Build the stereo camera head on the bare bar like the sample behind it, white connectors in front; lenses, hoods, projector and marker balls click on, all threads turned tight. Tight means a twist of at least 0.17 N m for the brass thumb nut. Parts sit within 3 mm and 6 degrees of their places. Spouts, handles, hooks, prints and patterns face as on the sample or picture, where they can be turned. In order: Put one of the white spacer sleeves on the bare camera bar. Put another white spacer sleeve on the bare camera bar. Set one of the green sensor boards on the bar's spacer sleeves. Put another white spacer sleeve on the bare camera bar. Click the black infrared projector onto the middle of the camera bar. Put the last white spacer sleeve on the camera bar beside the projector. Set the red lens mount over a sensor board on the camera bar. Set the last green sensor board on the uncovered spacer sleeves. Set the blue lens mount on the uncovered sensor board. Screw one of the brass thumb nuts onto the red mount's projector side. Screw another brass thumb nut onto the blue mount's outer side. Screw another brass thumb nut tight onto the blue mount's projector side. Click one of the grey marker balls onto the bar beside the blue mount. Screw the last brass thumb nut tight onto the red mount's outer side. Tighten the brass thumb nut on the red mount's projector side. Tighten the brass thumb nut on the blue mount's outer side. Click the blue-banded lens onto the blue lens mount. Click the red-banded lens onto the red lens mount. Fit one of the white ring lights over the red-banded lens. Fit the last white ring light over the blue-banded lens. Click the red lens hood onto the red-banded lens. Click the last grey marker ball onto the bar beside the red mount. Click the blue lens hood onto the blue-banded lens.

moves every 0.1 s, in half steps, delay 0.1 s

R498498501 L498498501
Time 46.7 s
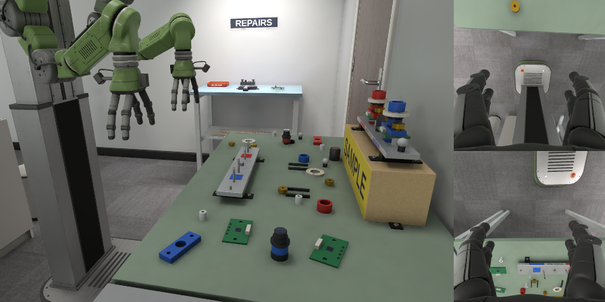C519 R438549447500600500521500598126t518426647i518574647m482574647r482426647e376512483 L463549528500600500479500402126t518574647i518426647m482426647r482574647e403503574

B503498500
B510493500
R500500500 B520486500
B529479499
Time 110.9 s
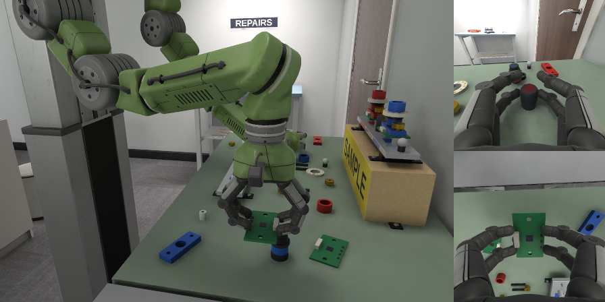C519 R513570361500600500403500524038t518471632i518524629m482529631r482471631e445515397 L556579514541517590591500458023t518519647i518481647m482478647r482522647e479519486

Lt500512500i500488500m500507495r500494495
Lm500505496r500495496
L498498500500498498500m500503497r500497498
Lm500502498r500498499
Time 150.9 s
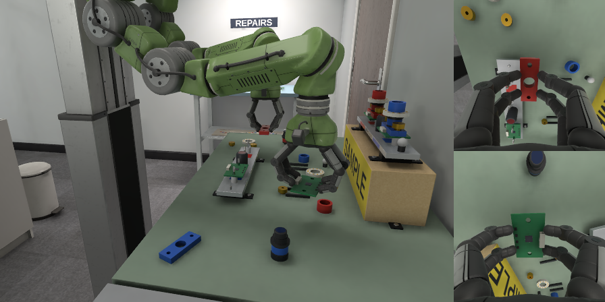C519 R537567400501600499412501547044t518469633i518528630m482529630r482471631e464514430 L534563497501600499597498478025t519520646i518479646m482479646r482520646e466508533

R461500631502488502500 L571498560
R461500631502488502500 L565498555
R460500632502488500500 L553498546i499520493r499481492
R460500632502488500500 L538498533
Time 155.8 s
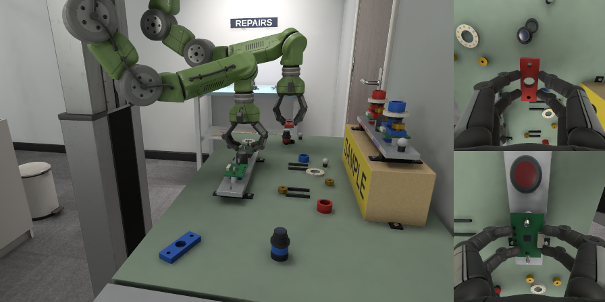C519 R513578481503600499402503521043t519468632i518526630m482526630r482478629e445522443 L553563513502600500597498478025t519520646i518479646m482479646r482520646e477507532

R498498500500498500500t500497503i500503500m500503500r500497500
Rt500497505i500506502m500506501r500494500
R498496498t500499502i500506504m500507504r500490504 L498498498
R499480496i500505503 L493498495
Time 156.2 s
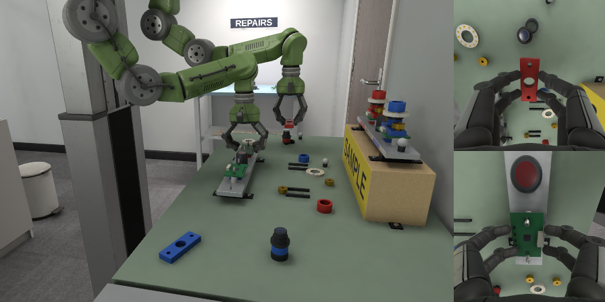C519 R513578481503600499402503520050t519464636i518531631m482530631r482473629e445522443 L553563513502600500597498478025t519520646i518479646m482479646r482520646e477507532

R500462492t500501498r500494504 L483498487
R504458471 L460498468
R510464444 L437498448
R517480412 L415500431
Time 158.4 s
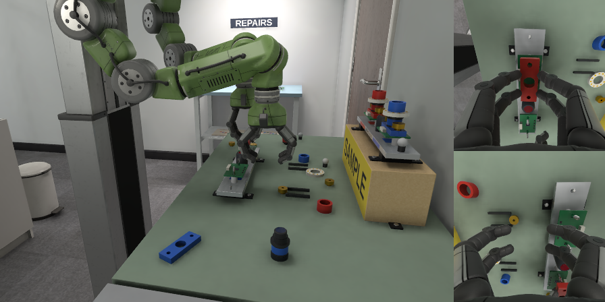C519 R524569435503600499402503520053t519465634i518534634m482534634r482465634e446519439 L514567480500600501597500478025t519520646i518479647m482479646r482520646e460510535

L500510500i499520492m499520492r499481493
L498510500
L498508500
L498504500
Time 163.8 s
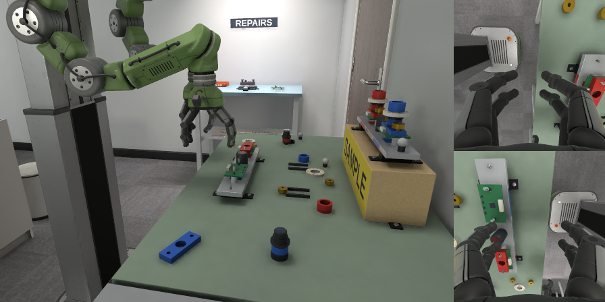C519 R487562456503600499402503520116t519434647i518566647m482565647r482434648e410518460 L476564501500600501597501478038t519527646i518473646m482473646r482527646e424511555

hold
hold
R498498498t500509500i500495500m500495500r500505500 L500500502500498500500t500499500i500502500m500502500r500499500
R496498493t500513500i500490500m500490500r500510500 L507500505500492500500t500495499i500507499m500507499r500493499
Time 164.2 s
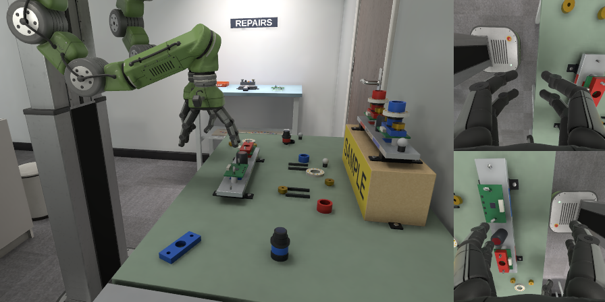C519 R487562455503600499402503520126t519426647i518574647m482574647r482426647e410518460 L477564501499600501598501478038t519527646i518473646m482473646r482527646e424511555

R495500479500504500500t500512500i500489500m500489500r500511500 L523498511498482500500t500498500i500502500m500502500r500498500
R494500464500506500500t500508500i500490499m500490499r500510499 L541498519496468499500t500501500i500499500m500499500r500501500
R491500453500506500500t500505500i500490499m500490499r500510499 L563500527496452499500r500503501
R492498444500508500500t500504500i500490500m500490500r500511500 L579500533494442499500
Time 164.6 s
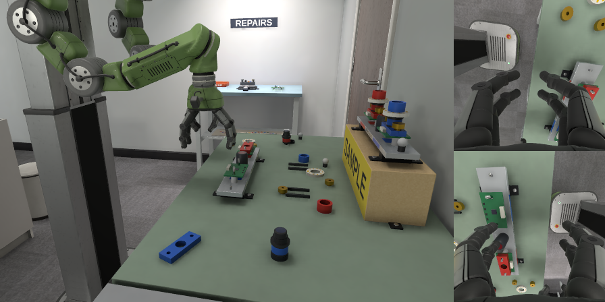C519 R486562451503600499403503523105t519441647i518562647m482561647r482439647e410518459 L482564503499600500600501491032t519524646i518476646m482476646r482524646e425511554

R491498441500510502500t500504500i500489500m500488500r500512500 L588500538493436497500
R491498441498508502500t500506500i500488500m500488500r500512500 L589504541495432497500
R491498443498508500500t500507500i500489500m500489500r500512500 L591516541495430495500
R491498443498508500500t500508500i500489500m500488500r500512500 L591530541495430495500
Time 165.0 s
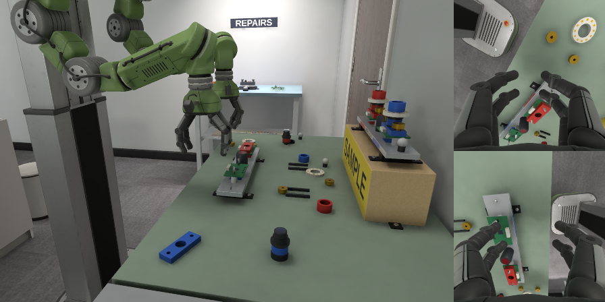C519 R484562437502600499404502529083t519448647i518546647m482546647r482455647e411517457 L503565511501600495590501543036t519526646i518474646m482475646r482526647e435514550

R491500441500508500500t500508500i500488500m500488500r500512500 L589540540496432493500
R491500441500508500500t500508500i500488500m500488500r500511500 L582546537496436493500
R491502441498510500500t500509500i500495500m500495500r500505500 L568546530496448493500
R489504441498510500500t500510500i500495500m500495500r500504500 L552540523499460494500
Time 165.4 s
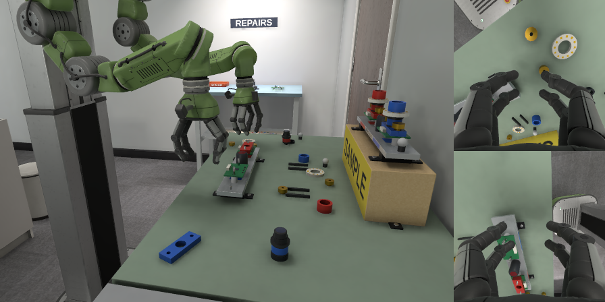C519 R483562424502600500406502535059t519458647i518533647m482532647r482468647e413517454 L521574519507600494560501580036t519526646i518474646m482475646r482526647e445517549

R489510441500508502500t500512500 L530528514499476496500
R491516443500508500500t500502499i500492499m500492499r500508499 L512514506499488496500
R491520443498508500500t500502500i500498500m500499500r500501500 L502506502
R489520441498508500500t500503500
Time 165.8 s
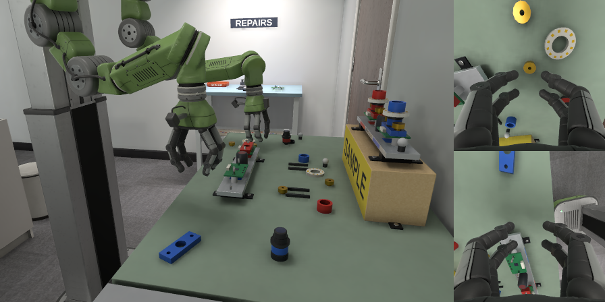C519 R481565412502600500409501541044t519467647i518528647m482527646r482473646e416517451 L528580522511599494546500589036t519526646i518474646m482475646r482526647e447518549

R489520441498510500500t500504500i500502500
R491522443500510500500
R493522442500508500500
R491522441498508500500
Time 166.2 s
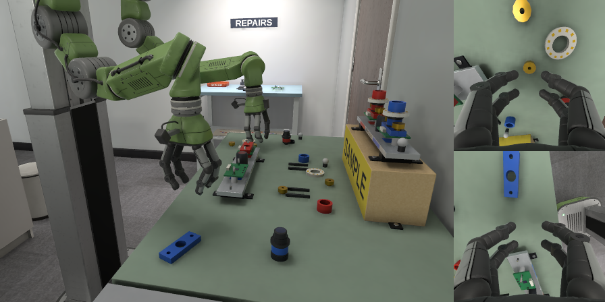C519 R480570399501600500412501547042t519471647i518529647m482529647r482471647e419517445 L528580522511599494547500589036t519526646i518474646m482475646r482526647e447518549

R489520443498508500500
R489520443500508500500
R491520443500508500500
R491520443498508500500
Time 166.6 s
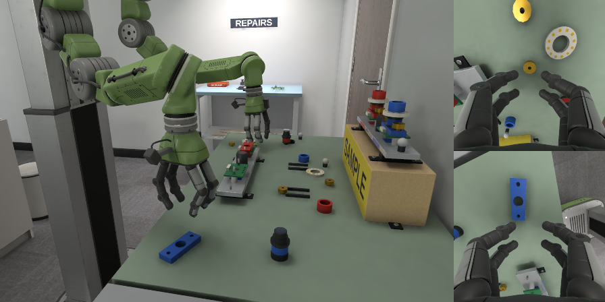C519 R478575386500600501415500552042t519471647i518529647m482529647r482471647e423517438 L528580522511599494547500588036t519526646i518474646m482475646r482526647e447518549

R493520450498508500500
R493518459498508500500
R494512475
R495506489
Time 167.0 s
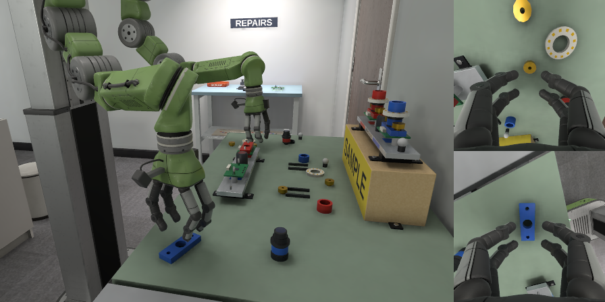C519 R477579376500600501418499557042t519471647i518529647m482529647r482471647e425516433 L528580521511599494547500588036t519526646i518474646m482475646r482526647e447518549

R497500497
hold
hold
hold
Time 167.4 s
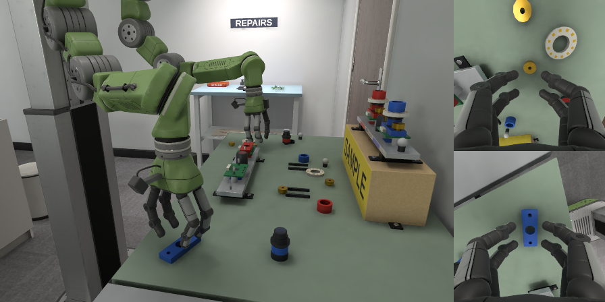C519 R476580374500600500418500557042t519471647i518529647m482529647r482471647e425516432 L528580522511599494547500588036t519526646i518474646m482475646r482526647e447518549

hold
hold
L499498504
hold
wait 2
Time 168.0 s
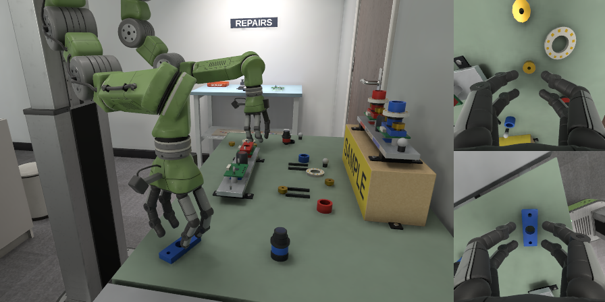C519 R476580374500600500418500557042t519471647i518529647m482529647r482471647e425516432 L528580522511599494547500588036t519526646i518474646m482475646r482526647e447518549

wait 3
R498504502 L496504501
R499510504 L496512501
R497520505 L497522503
R497526505t500503500i500497500m500497500r500503500 L497528503t500498500i500502500m500502500r500497499
R499522504t500505500i500495500m500495500r500505500 L497524503t500492500i500504500m500504500r500494499
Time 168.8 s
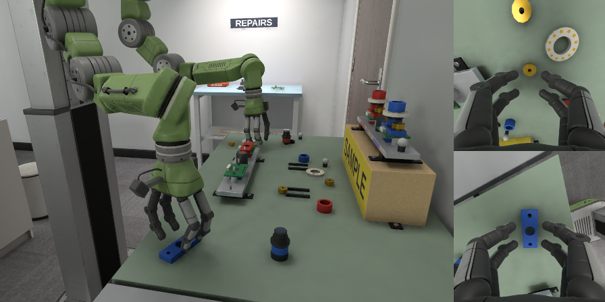C519 R476584375500600500418500557042t519471647i518529647m482529647r482471647e425517433 L527583522511599494547500588036t519526646i518474646m482475646r482526647e447519549

R499514504t500505500i500495500m500495500r500505500 L498514502t500491500i500504500m500504500r500495500
Rt500505500i500495500m500495500r500505500 L498508502500500500500t500496500i500504500m500504500r500496500
Rt500505500i500495500m500495500r500505500 Lt500497500i500504500m500504500r500496500
R498498500t500505500i500495500m500495500r500505500 L498498500i500504500m500504500r500496500
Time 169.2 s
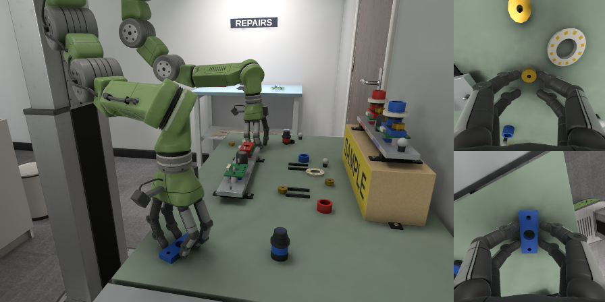C519 R476586375500600500418500557030t519477647i518523647m482523647r482477647e425517433 L527586522511599494547500588024t519518646i518479646m482479646r482520646e447520549

Rt500501500i500499500m500498500r500501500 Li500504500m500504500
Rt500505498i500491497m500491497r500509497 Lt500496498i500506498m500506498r500494498
Rt500511496i500484494m500483494r500516494 Lt500491496i500513495m500512495r500488495
Rt500514495i500479492m500479492r500521492 Lt500487495i500518493m500516493r500484493
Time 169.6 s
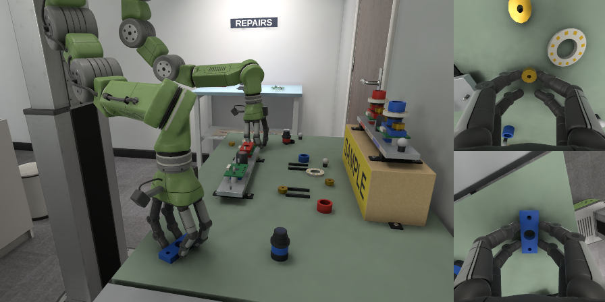C519 R476586375500600500418500557027t519479647i518522647m482521647r482478647e425517433 L527586522511599494547500588020t519517646i518481646m482485645r482515645e447520549

Ri500480493 Li500518493
R498496502t500513495i500481493 L498498502t500486495i500519493m500508497r500492497
R498486502r500519493 L498496502t500488495i500518493m500506498r500494498
R499472504 L498494502t500489496i500516494m500504499r500496499
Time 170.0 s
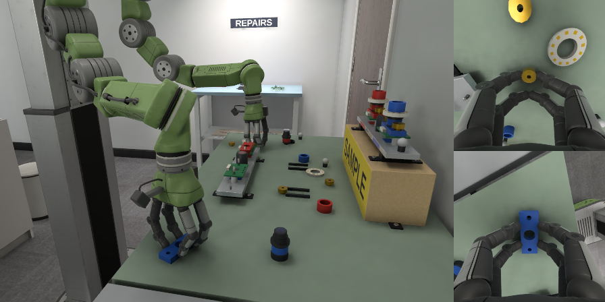C519 R476586375500600500418500557025t519479646i518521646m482520646r482479646e425517433 L527586522511599494547500588018t519516646i518482646m482494642r482506642e447520549

R503444512 L498488502t500490496i500514495m500502499r500498499
R510418528500496500500 L498480502t500492497i500513496m500501500r500499500
R523406558500490500500 L498472502t500493498i500511497m500499501r500501501
R537416590500484500500 L497470503i500510497m500498501r500502501
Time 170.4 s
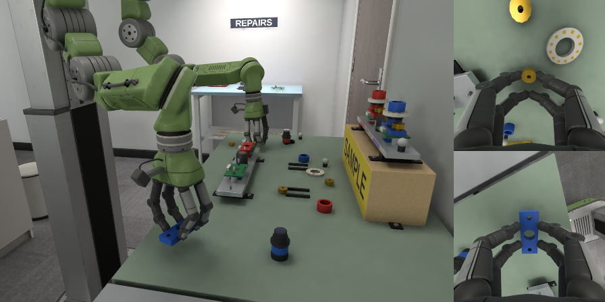C519 R478573379500600499417501555025t519480646i518521646m482520646r482479646e424515436 L527583522511599494547500588018t519516646i518481646m482493643r482507643e447519549

R548444612502480500500 L498472502t500494498i500509497m500498501r500502501
R552474624502478502500 L498478502t500495498i500507498m500496501r500504501
R553492627500478502500 L500484502t500496499i500505499m500495502r500505502
R555498627500478500500 Lt500497499i500504499m500495502r500505502
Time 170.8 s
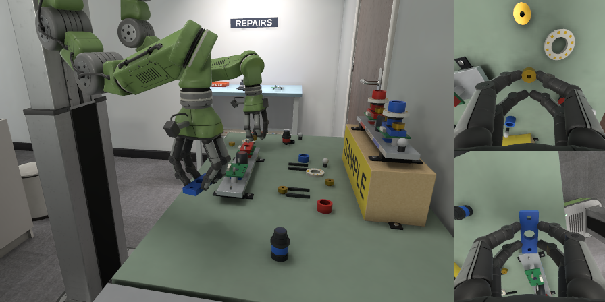C519 R488563402500600499410500543025t519480646i518521646m482520646r482479646e425515446 L527578522511599494547500588019t519517646i518481646m482490644r482510644e447518549

R555498625502478500500 L498496500m500497501r500503501
R550500624502478500500
R546500613502480500500
R540504598502484500500 Lt500496499i500506499m500501500r500499500
